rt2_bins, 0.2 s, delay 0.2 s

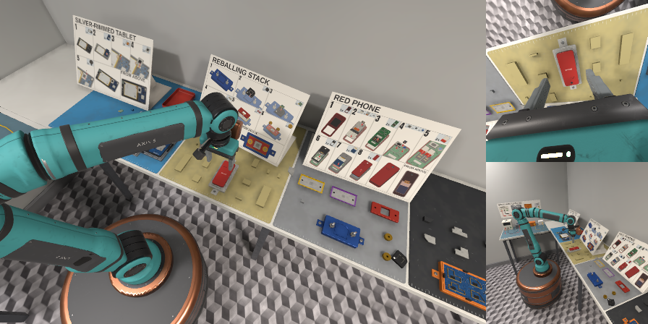R 446 -140 131, 0 0 -100, -20 98 0, 70. Camera 108 -433 780, 49 29 -82, 58 -81 6

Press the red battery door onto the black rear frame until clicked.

0 128 128 128 128 128 128 92
